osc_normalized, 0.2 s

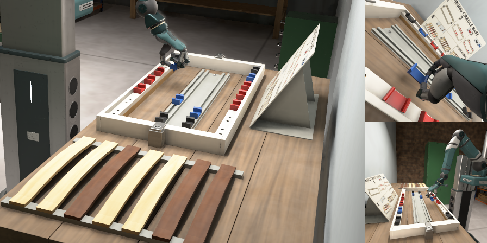R 48 -453 72, -5 2 -100, 1 -100 -2, 11, tips 18 28 106, 17 65 108, 7 44 63. Base. Camera -1661 -948 649, 89 23 -40, 28 -96 7

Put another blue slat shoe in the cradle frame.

[0.019, 0.224, 0.008, -0.005, 0.001, 0.000, 1.00, -0.006, -0.001, 0.003, 0.000, 0.000, 0.000, 0.000, 0.006, -0.003, 0.000, 0.000, 0.000]
